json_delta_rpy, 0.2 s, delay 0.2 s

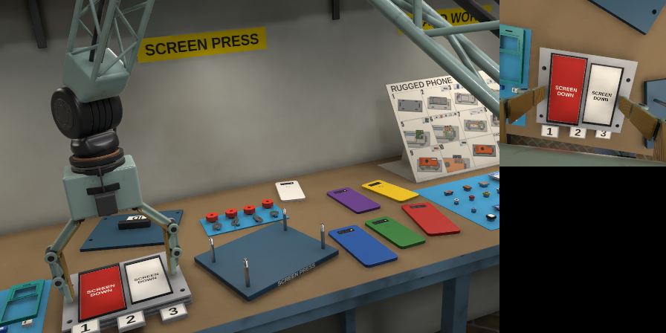R 471 -664 825, 0 0 -100, -100 -3 0, 176. Base. Camera 442 106 1277, -29 -91 -31, -94 33 -9

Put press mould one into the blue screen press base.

{"arm": {"grip": 0.77}}
